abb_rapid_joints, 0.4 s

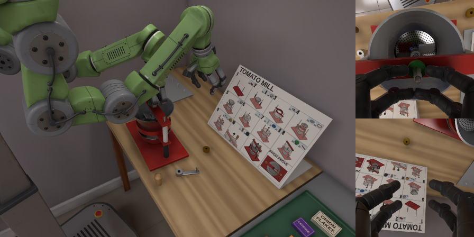R joints 16 -15 79 67 125 148 17, 524 -303 302, 31 0 -95, 0 100 0, 44, tips 19 -30 146, 18 30 146, -18 30 146, -18 -30 146. L joints -46 4 61 48 119 148 51, 415 -144 205, 2 1 -100, 43 90 2, 21, tips 18 21 131, 18 -16 131, -18 -8 128, -18 7 128. Torso joints 841. Base. Camera -96 -740 794, 55 52 -65, 68 -73 0
T_ROB_R: MoveAbsJ [16.0,-15.3,79.0,66.6,125.2,148.0,16.9], vmax, fine, tool0;
T_ROB_R: g_MoveTo 43.5;
T_ROB_R: Set_thumb [18.5,-29.5,146.2];
T_ROB_R: Set_index [18.4,30.0,146.4];
T_ROB_R: Set_middle [-18.4,30.0,146.3];
T_ROB_R: Set_ring [-18.4,-29.6,146.3];
T_ROB_L: MoveAbsJ [-46.3,4.2,60.9,47.8,118.7,147.7,50.6], vmax, fine, tool0;
T_ROB_L: g_MoveTo 21.4;
T_ROB_L: Set_thumb [18.4,21.3,130.9];
T_ROB_L: Set_index [18.4,-16.1,130.9];
T_ROB_L: Set_middle [-18.4,-7.8,128.2];
T_ROB_L: Set_ring [-18.4,7.1,128.1];
Set_torso [841.2];
Set_base [0.0,0.0,0.0];

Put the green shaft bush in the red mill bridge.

T_ROB_R: MoveAbsJ [16.1,-14.7,71.1,70.3,128.3,142.5,22.5], vmax, fine, tool0;
T_ROB_R: Set_thumb [18.5,-30.2,146.4];
T_ROB_R: Set_index [18.4,30.3,146.4];
T_ROB_R: Set_middle [-18.4,30.4,146.4];
T_ROB_R: Set_ring [-18.4,-30.5,146.4];
T_ROB_L: MoveAbsJ [-46.3,3.4,63.2,45.2,120.7,145.2,52.7], vmax, fine, tool0;
T_ROB_L: g_MoveTo 23.1;
T_ROB_L: Set_thumb [18.4,22.3,130.9];
T_ROB_L: Set_index [18.4,-17.5,130.9];
T_ROB_L: Set_middle [-18.4,-8.9,127.9];
T_ROB_L: Set_ring [-18.4,8.1,127.9];
Set_base [-0.2,-0.1,0.0];
